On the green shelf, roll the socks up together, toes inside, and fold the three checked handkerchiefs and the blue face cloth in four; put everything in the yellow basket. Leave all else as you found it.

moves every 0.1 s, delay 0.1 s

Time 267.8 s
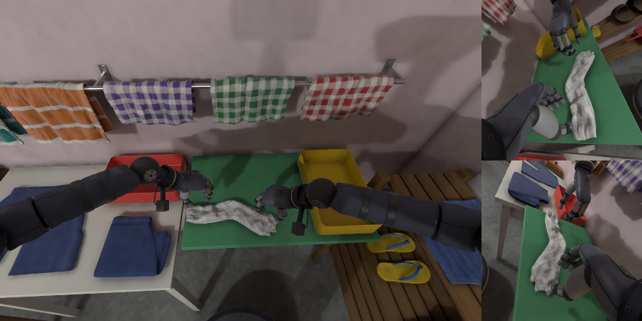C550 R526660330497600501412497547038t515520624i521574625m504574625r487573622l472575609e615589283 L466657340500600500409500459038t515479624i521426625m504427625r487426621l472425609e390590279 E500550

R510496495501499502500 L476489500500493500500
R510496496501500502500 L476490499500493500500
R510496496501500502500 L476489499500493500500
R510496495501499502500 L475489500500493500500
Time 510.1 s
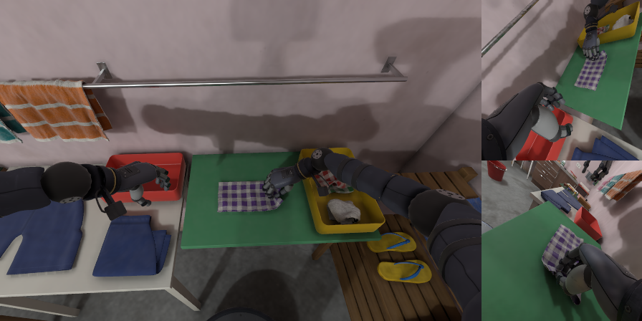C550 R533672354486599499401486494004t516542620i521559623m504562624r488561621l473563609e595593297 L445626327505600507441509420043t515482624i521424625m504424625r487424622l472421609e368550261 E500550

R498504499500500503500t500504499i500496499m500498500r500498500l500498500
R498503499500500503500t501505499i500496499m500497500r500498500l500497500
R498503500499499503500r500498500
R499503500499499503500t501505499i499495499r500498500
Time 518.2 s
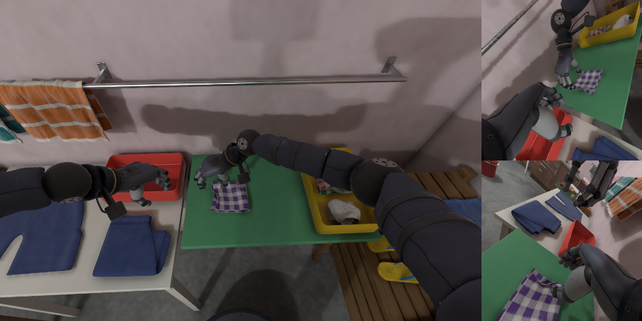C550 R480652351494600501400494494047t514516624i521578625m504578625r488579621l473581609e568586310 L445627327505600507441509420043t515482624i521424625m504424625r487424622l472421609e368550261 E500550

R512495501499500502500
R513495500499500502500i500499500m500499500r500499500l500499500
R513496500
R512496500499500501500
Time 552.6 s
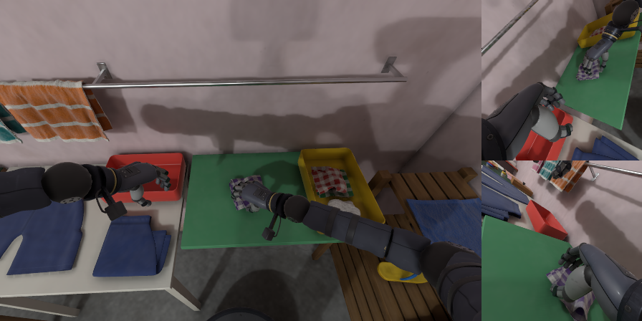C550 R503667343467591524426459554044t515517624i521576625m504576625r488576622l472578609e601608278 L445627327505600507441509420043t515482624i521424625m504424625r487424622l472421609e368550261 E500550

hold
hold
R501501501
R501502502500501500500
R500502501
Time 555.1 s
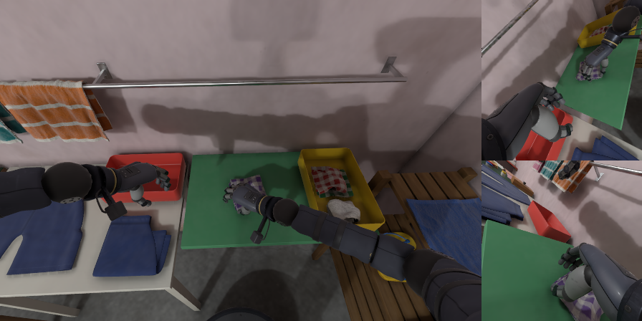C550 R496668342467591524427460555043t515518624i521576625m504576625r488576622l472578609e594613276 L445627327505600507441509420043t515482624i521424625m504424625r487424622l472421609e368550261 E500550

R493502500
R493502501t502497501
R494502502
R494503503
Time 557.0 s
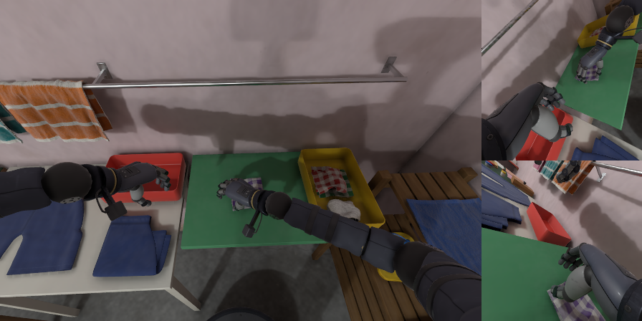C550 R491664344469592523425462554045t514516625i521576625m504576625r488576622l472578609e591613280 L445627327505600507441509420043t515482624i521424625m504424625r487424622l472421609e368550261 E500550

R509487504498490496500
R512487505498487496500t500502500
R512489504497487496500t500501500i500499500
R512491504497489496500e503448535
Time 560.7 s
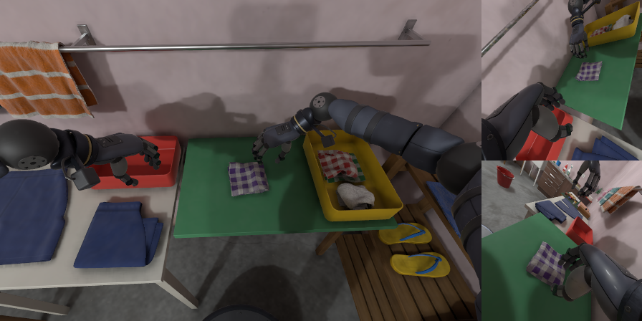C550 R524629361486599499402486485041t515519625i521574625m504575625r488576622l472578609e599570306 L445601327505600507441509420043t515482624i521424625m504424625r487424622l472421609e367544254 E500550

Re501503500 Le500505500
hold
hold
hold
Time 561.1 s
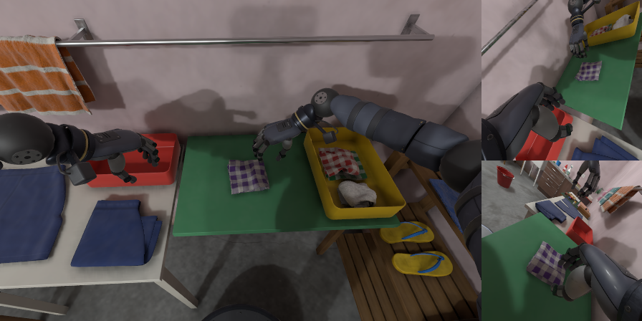C550 R524627361486599498402486485041t515519625i521574625m504575625r488576622l472578609e600569306 L445599327505600507441508420043t515482624i521424625m504424625r487424622l472421609e367544254 E500550

hold
R499504499t500502500r500499500l500499500
R497508498t501506499i500497500m500499500r500498500l500498500
R496512497500501499500t500502500i500499500m500498500
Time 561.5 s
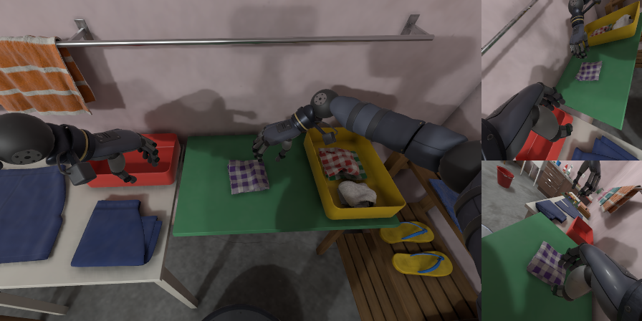C550 R524628360486599498402486485040t515519625i521574625m504575625r488575622l472577609e599569306 L445599327505600507441509420043t515482624i521424625m504424625r487424622l472421609e367544254 E500550

R495515496t500505499i500498500r500498500l500498500
R495517496500501499500t500499500m500498500
R496518496t500504500i500498500m500499500
R496517498500501500500t500498500i500499500m500499500l500499500
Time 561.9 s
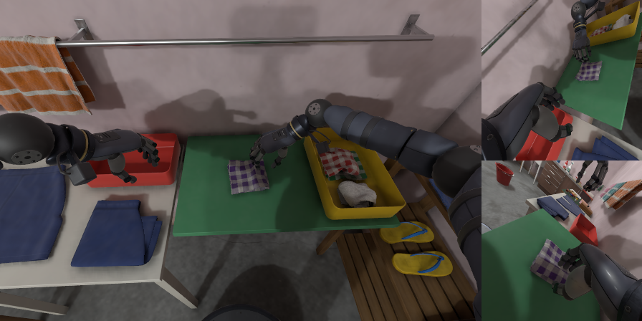C550 R522635359488599498402488487034t515523624i521572625m504573625r488573622l473575609e598572306 L445599327505600507441509420043t515482624i521424625m504424625r487424622l472421609e367544254 E500550

R497516499
R498514499i500501500
R499510500
R500505500
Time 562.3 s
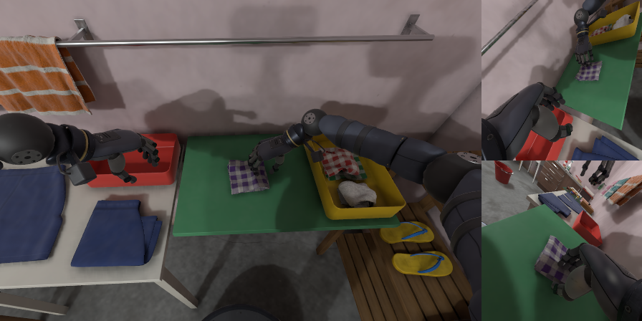C550 R521641358488599498402488487035t515522624i521572625m504572625r488573622l473574609e597576305 L445599327505600507441509420043t515482624i521424625m504424625r487424622l472421609e367544254 E500550

hold
R500500500
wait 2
R500503500500500499500
R499505499500500498500
R499504499
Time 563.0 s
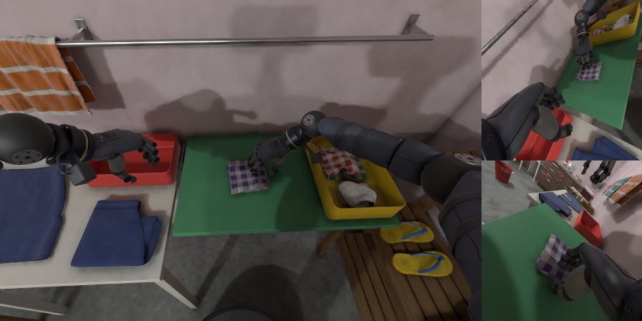C550 R521643358488599499402488487036t515522624i521572625m504572625r488573622l473574609e596577305 L445599327505600507441509420043t515482624i521424625m504424625r487424622l472421609e367544254 E500550

R500504500
R500503500
Rt500501501
hold
hold
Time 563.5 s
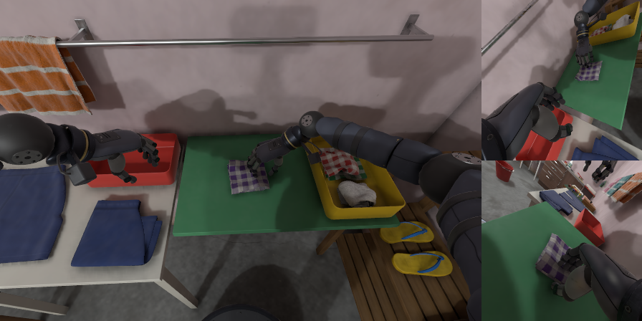C550 R521643359490599499401490487036t515521624i521572625m504572625r488573622l473574609e595577306 L445599327505600507441509420043t515482624i521424625m504424625r487424622l472421609e367544254 E500550

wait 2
R500504499499500501500t500504499i500499500r500494500l500495500
R500503499499500502500t500509499i500496500m500498500
R499503499499500503500t501514497i500494499m500497499
R498503499499500504500t501517496i500492498m500496499l500498500
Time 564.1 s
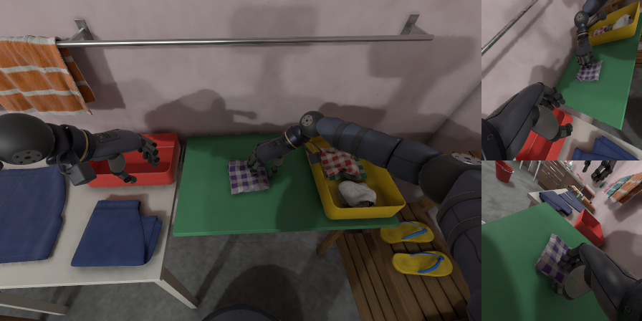C550 R521643358489599498401488487030t515525624i521570625m504571625r488568622l473570609e595577306 L445599327505600507441509420043t515482624i521424625m504424625r487424622l472421609e367544254 E500550

R498502499500500505500t501511497m500496499r500498500l500497500
R499500499500500505500t501509498i500495499m500496500r500498500
R499500499499500505500i500496500m500496500r500497500l500497500 L500499499500501500500
R499501500499500505500t500504499r500497500l500497500
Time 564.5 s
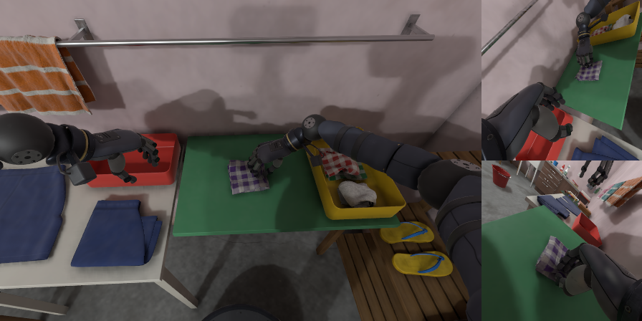C550 R520644358482598497402482488009t517540621i521562623m504566624r488565621l473567609e596580304 L445599327505600507441508420043t515482624i521424625m504424625r487424622l472421609e367544254 E500550

R498501500499500505500t500504499i500496500m500497500r500496500l500497500 L500500500500500500500
R498501500500500505500i500496499m500497499l500497500
R498501500500500506500t500503499r500497500l500497500
R499501499499500507500t500503499i500497499m500497499l500497500
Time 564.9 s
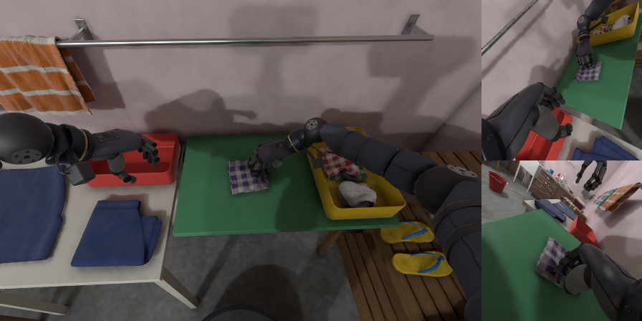C550 R518644358474596496404474488002t517544620i521559623m504562624r488561622l473564609e595583303 L445599327505600507441508420043t515482624i521424625m504424625r487424622l472421609e367544254 E500550

R499501499499500506500m500498500r500498500
R499502500499500505500
R498502500500500504500t500504499i500497499
R498503500500500504500m500499500r500499500l500499500
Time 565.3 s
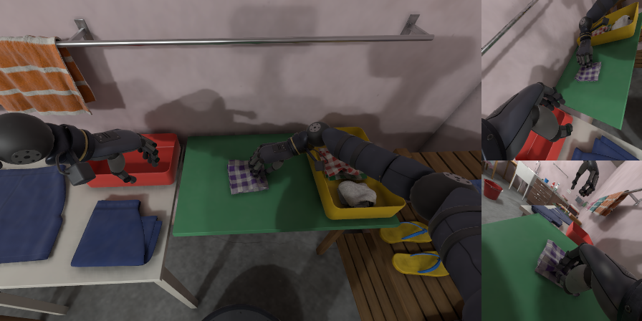C550 R518645358466594495407465488000t517544620i521559623m504561624r488559622l473561609e594586302 L445599327505600507441508420043t515482624i521424625m504424625r487424622l472421609e367544254 E500550

Ri499496499
Rm500498500r500499500
Rt500503499
Ri500494499r500499500l500499500
Rm500498500
Rt500504499r500499500
Ri500494498m500497499r500499500l500499500
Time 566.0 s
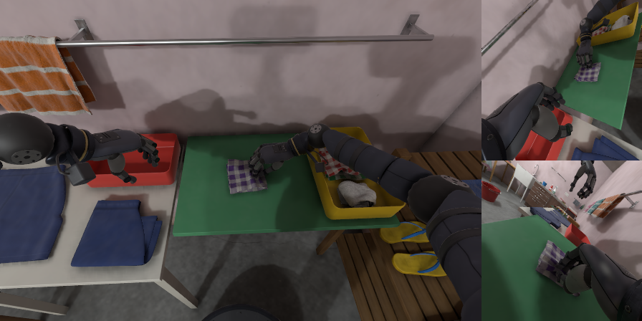C550 R517645358463593495408462488000t516545620i521559625m504559624r488557622l473559609e594587302 L445599327505600507441508420043t515482624i521424625m504424625r487424622l472421609e367544254 E500550

Rt500505499r500499500
Ri500493498r500499500
Rl500499500
Rr500499500
R500500500t500505498m501497499
hold
Rt500506498l500499500
hold
R500500500i499492497m500497499r500499500
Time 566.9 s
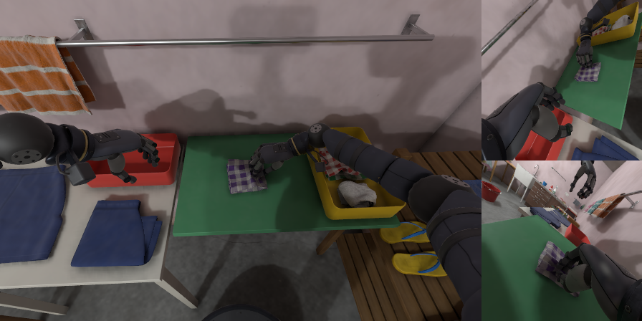C550 R517644358463593495408463488000t517546621i521559625m504559624r488556622l473557609e594587301 L445599327505600507441508420043t515482624i521424625m504424625r487424622l472421609e367544254 E500550

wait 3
R500501500500500499500
R500502500500500498500t500505498i500492498
R500502499500500496500t500503499i500493498
R501501499501500494500t500502499i500494498m500498499
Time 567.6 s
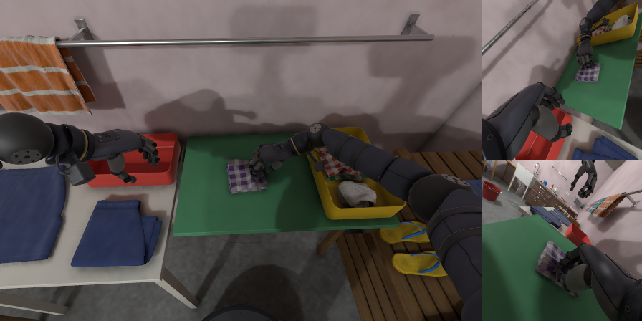C550 R517644358464593495407464488000t516546621i521559625m504559624r488555622l473557609e594587302 L445599327505600507441509420043t515482624i521424625m504424625r487424622l472421609e367544254 E500550

R501500500501500494500t499499501i500496499m500499500r500502500l499501500
R501500500501500494500t499491503i500501500m500502501r500506500l499506500
R502500500501500493500t499485503i500505500m500505501r500509500l500507500
R502499500501500493500t499485503m500504501l500507500
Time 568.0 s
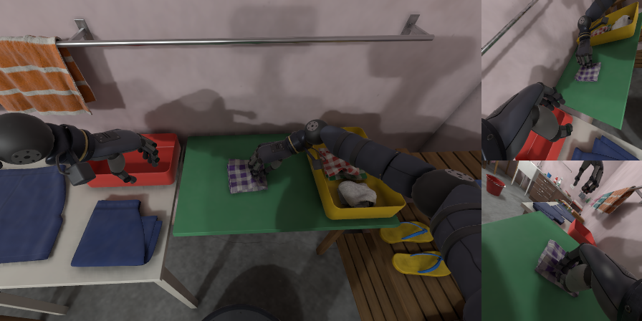C550 R518644358472596496405472488000t516544622i521559625m504559625r488557621l472559609e595584303 L445599327505600507441508420043t515482624i521424625m504424625r487424622l472421609e367544254 E500550

R502499500500500494500t499480502i500507500m500506500r500507500l500507500
R502500500500500494500t499484502i500503500m500503500r500503500l500504500
R503500500501499494500t499481501i500505500m500506500r500505500l500506500
R503500500501500495500t499485501r500504500
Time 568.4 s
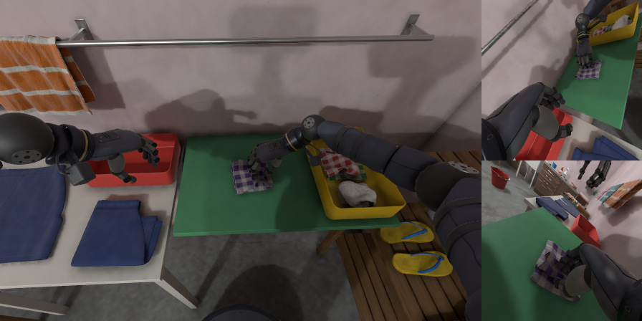C550 R519643358482598497402482488021t515530623i521566625m504565625r488566621l473568609e595581304 L445599327505600507441509420043t515482624i521424625m504424625r487424622l472421609e367544254 E500550

R503499500500500495500t500484500i500506500m500506500r500506500l500506500
R502498500500500495500t500487500i500505500m500505500r500505500l500505500
R499497500501500495500t501493500i500505500m500505500r500505500l500505500
R496495500501500496500t500502500i500506500m500506500r500506500l500506500
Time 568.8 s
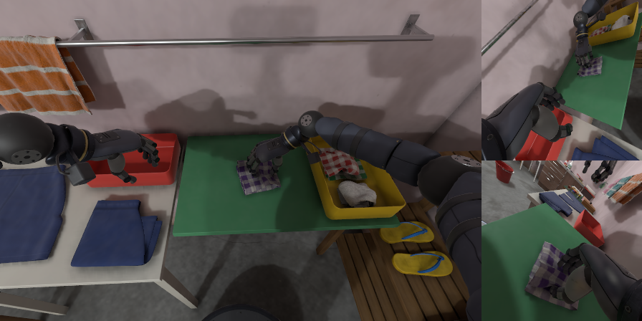C550 R520643358490599498401490487045t515512624i521571625m504572625r488572622l473574609e595578305 L445599327505600507441508420043t515482624i521424625m504424625r487424622l472421609e367544254 E500550

R494493500500500497500t500506500m500504500 L500500500
R493493499500500497500t500503500i500506500m500505500r500506500l500506500
R492492499e497490505
R490493499500500498500t500498500i500504500m500504500r500504500l500503500e494492506
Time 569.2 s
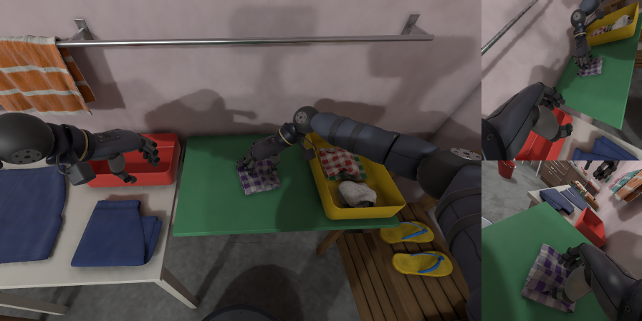C550 R518640358496600499401496487048t515514624i521578625m504578625r488578622l473580609e594575307 L445599327505600507441508420043t515482624i521424625m504424625r487424622l472421609e367544254 E500550

R489495499r500502500e493495505
R488497499500500499500
R486499499
R486501499
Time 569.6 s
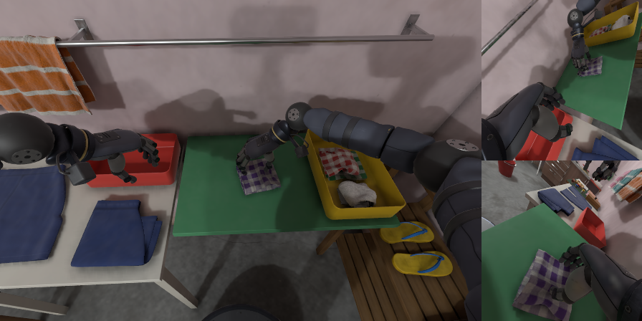C550 R513638357498600499401498487054t515512624i521581625m504581625r488582622l473583609e591572309 L445599327505600507441508420043t515482624i521424625m504424625r487424622l472421609e367544254 E500550

R489502500
R491502500
hold
R499500499
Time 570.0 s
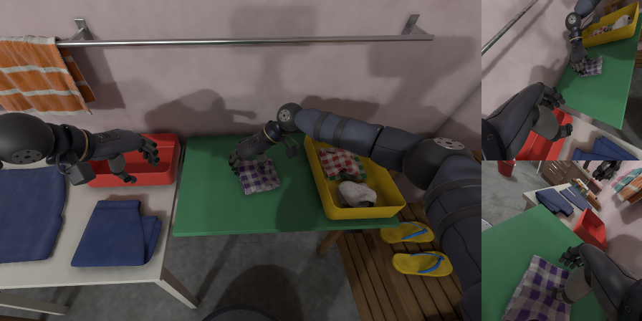C550 R508638357498600499401498487054t515512624i521581625m504582625r488582622l473583609e587573311 L445599327505600507441508420043t515482624i521424625m504424625r487424622l472421609e367544254 E500550

hold
hold
R503500500500499500500
R506500500500498500500
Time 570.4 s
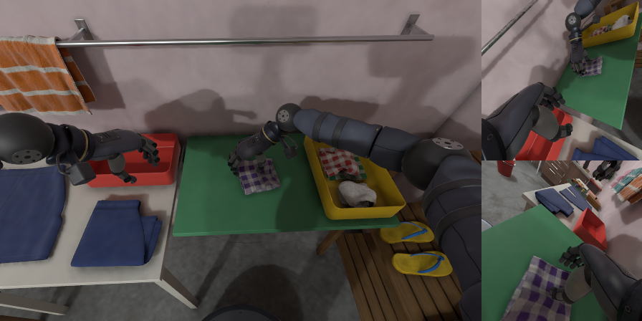C550 R508639357498600499401498487054t515512624i521581625m504582625r488582622l473583609e587573311 L445599327505600507441508420043t515482624i521424625m504424625r487424622l472421609e367544254 E500550

R510500501500497500500
R513501501501496500500
R514501501501496500500
R512502500500496500500
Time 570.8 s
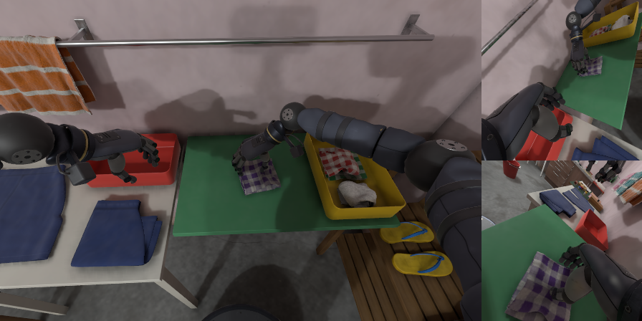C550 R512639357498600500402498483054t515512624i521581625m504582625r488582622l473583609e589573310 L445599327505600507441508420043t515482624i521424625m504424625r487424622l472421609e367544254 E500550

R509505500
R506507500500499499500
R504506500500499499500
R502506500
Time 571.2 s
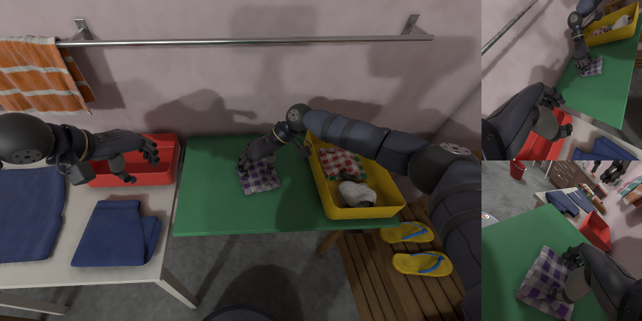C550 R516641358498600500402498479054t515512624i521581625m504582625r488582622l473583609e590575309 L445599327505600507441508420043t515482624i521424625m504424625r487424622l472421609e367544254 E500550

hold
hold
hold
R500501499
R500503499500500501500
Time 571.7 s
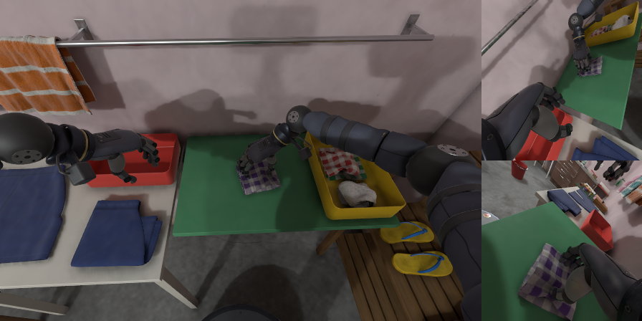C550 R516642358499600500402499478054t515512624i521581625m504582625r488582622l473583609e590575309 L445599327505600507441508420043t515482624i521424625m504424625r487424622l472421609e367544254 E500550

R500504500
R500503500
hold
R500501500
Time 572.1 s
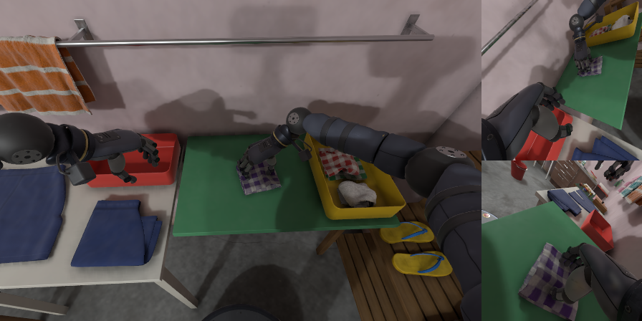C550 R516644357498600500402498478055t515512624i521581625m504582625r488582622l473583609e590576309 L445599327505600507441508420043t515482624i521424625m504424625r487424622l472421609e367544254 E500550

R500502500
Rt500501501
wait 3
Rt500503500i500498501m500499500r500494500l500494500
R500502500t500509499i500495500m500497499
Rt501514498i499493499m500496499
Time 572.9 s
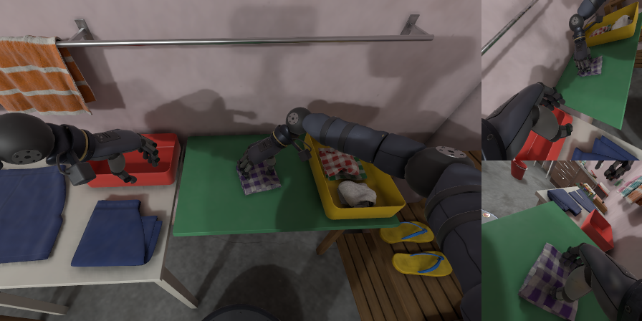C550 R516643358498600500402498478054t515512625i521581625m504581625r488581622l473582609e590576309 L445599327505600507441509420043t515482624i521424625m504424625r487424622l472421609e367544254 E500550

Rt501516498i499492499m500495499r500497500l500498500
R500501500500500501500t501513498i500493499m500495500r500496500l500497500
Rt501509499i500494500m500494500r500495500l500495500
R500501499t500507499i500494500m500494500r500494500l500494500
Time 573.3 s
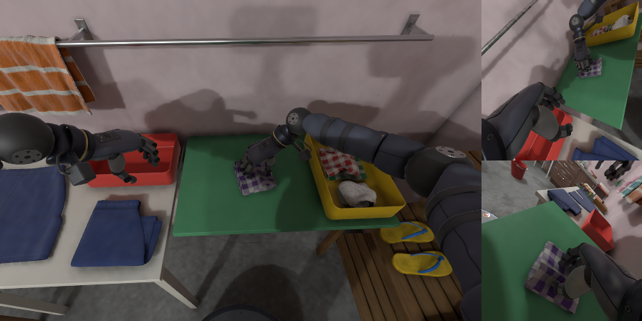C550 R516644358498600500402498478032t516527623i521572625m504576624r488575622l473577609e590576309 L445599327505600507441508420043t515482624i521424625m504424625r487424622l472421609e367544254 E500550

Rt500505499i500495500m500495500r500495500l500494500
R500502500499500501500t500506499i500495500m500495500r500495500l500495500
Rt500503500m500496500r500495500l500496500
R500502500t500505499i500495499m500496499r500496500l500496500
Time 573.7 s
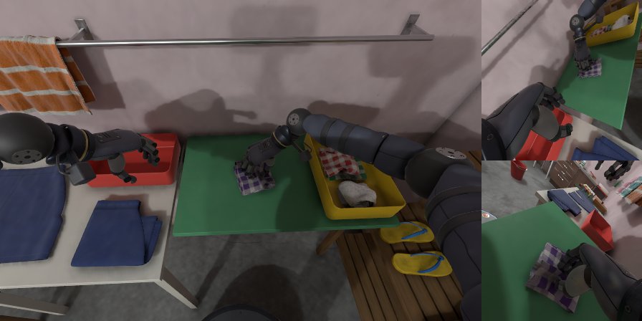C550 R516644357497600499402497478019t516534622i521566625m504569625r488568622l473569609e590577309 L445599327505600507441508420043t515482624i521424625m504424625r487424622l472421609e367544254 E500550

Rt500503499m500496499r500496500l500496500
R501503500t500505499i500495499m500496500r500497500
R501502500500500501500l500498500
R501502500t500504499m500498500l500498500
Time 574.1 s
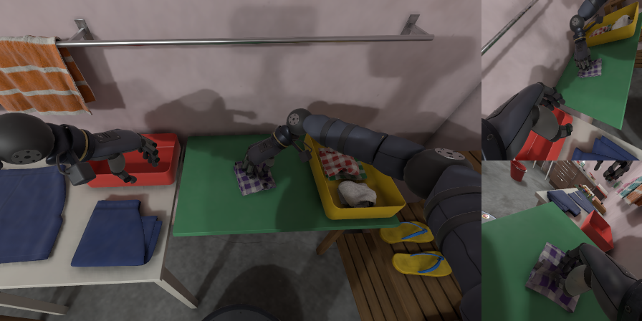C550 R516644357496600499402496478011t516537621i521562624m504565624r488563622l473565609e589577309 L445599327505600507441508420043t515482624i521424625m504424625r487424622l472421609e367544254 E500550

R501503500500500502500t500504500i500497500m500497500r500498500l500497500
Rr500497500
R502503500499500501500t500502500i500497500m500497500
R501503501499500502500t500503499i500496499m500497500r500497500l500498500
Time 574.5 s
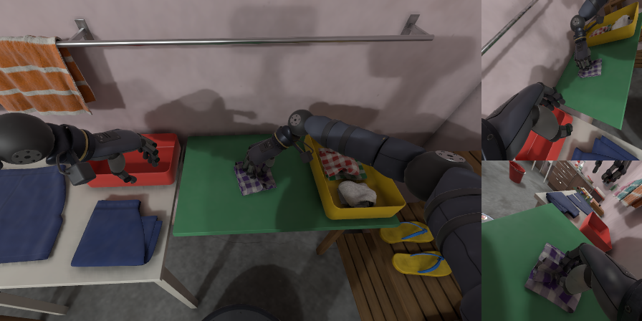C550 R516644357494600499403494478004t516541621i521559624m504562624r488560622l473562609e590578308 L445599327505600507441509420043t515482624i521424625m504424625r487424622l472421609e367544254 E500550

R501503500t500503499m500497500l499497500
R502503500500500502500t500503499i500496499r500498500
Rt500503499m500497499l500498500
R502502500499501501500r500499500
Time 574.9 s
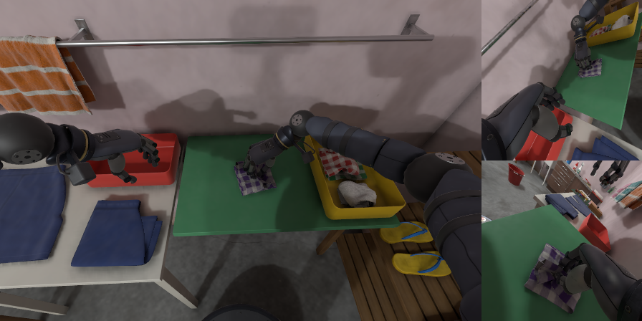C550 R516644357490600498403490478002t516542621i521558624m504560624r488558622l472559609e590579307 L445599327505600507441509420043t515482624i521424625m504424625r487424622l472421609e367544254 E500550

R501503500499501502500t500504499i500496499r500499500
Rm500498500
Rr500499500
Ri500495499r500499500l500499500
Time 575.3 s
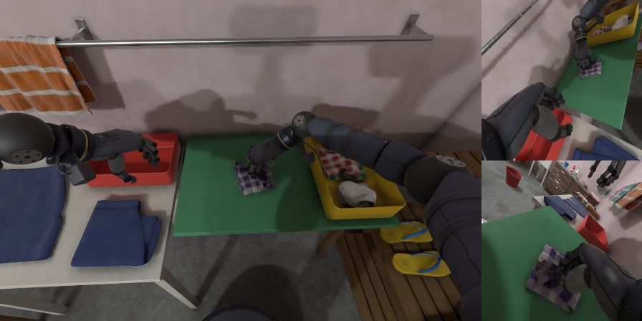C550 R516644357488599498403488479001t516543621i521558624m504559624r488557622l473558609e591580307 L445599327505600507441509420043t515482624i521424625m504424625r487424622l472421609e367544254 E500550

hold
Rt500505499r500499500
R501504500m500497499l500499500
Ri499495498r500498500
Ri499494498l500499500
Rt500506498
Rm500497499
hold
R500500501
hold
Rm500497499l500499500
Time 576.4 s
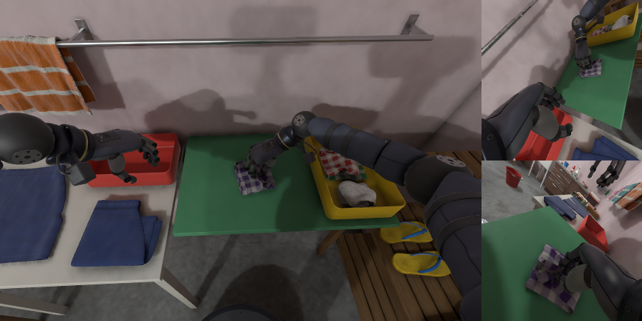C550 R516644358488599498403488479000t516543622i521558625m504558624r488554622l473556609e591580307 L445599327505600507441509420043t515482624i521424625m504424625r487424622l472421609e367544254 E500550

R500501500r500499500
hold
R500500500i500493498
hold
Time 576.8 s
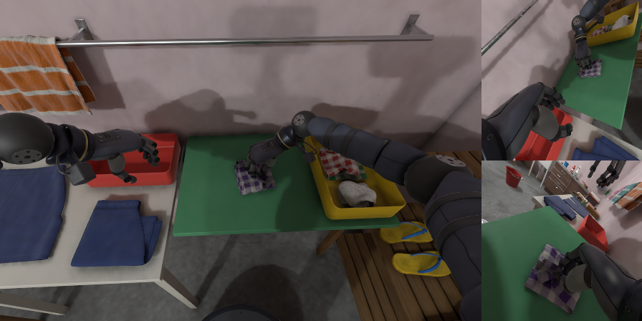C550 R516644357488599498403488479000t516543622i521557625m504557625r488554622l473555609e590580307 L445599327505600507441508420043t515482624i521424625m504424625r487424622l472421609e367544254 E500550

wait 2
R500502500500500499500
R501504500
R501503500500499498500t500503499i500495498r500501500l499501500
Rt500496501i500500499m500502500r500505500l499505500
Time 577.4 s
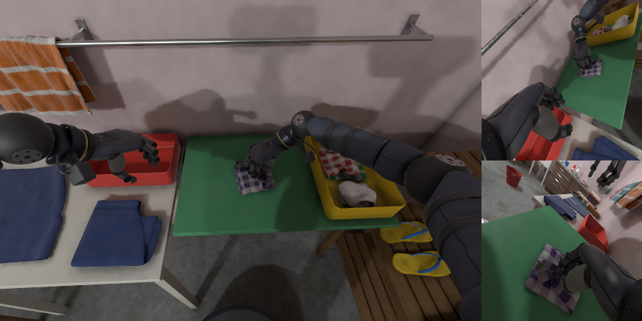C550 R516644358489599498403489479000t516543622i521557625m504557625r488554622l473555609e590580307 L445599327505600507441509420043t515482624i521424625m504424625r487424622l472421609e367544254 E500550

R500503500501500498500t499491502i500503500m500504500r500507500l500506500
R500502500501500497500t499487503i500506501m500506501r500508500l501507500
R501502500500500497500t499485503i500506501m500505501r500506500l500507500
R501502499500500498500t499484503i500507501m500504501r500505500l500506500
